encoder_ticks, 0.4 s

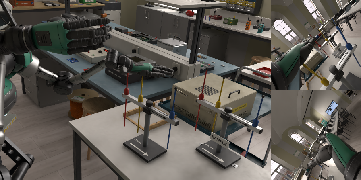R joints 62 40 -7 137 25 -85 123, 441 -199 681, 76 63 15, 62 -77 10, 96, tips 15 -12 123, 21 106 124, 4 106 125, -13 107 122, -28 104 102. L joints 42 32 -20 105 6 -77 37, 630 272 320, 46 12 -88, -85 -23 -48, 29, tips 56 -104 74, 27 -141 100, 5 -153 102, -17 -144 98, -40 -122 85. Torso joints 331. Base. Camera 558 -868 822, 0 91 -42, 100 4 7
2748,2498,1966,3608,2331,1081,3449,96,15,-12,123,21,106,124,4,106,125,-13,107,122,-28,104,102,2529,2409,1816,3246,2118,1175,2468,29,56,-104,74,27,-141,100,5,-153,102,-17,-144,98,-40,-122,85,331,0,0,2048

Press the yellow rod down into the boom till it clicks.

2749,2497,1964,3607,2329,1081,3450,96,15,-12,123,21,106,124,4,106,125,-13,107,122,-28,104,102,2518,2409,1815,3238,2112,1192,2472,29,56,-103,75,27,-144,96,5,-153,102,-17,-144,98,-40,-122,85,331,0,0,2048
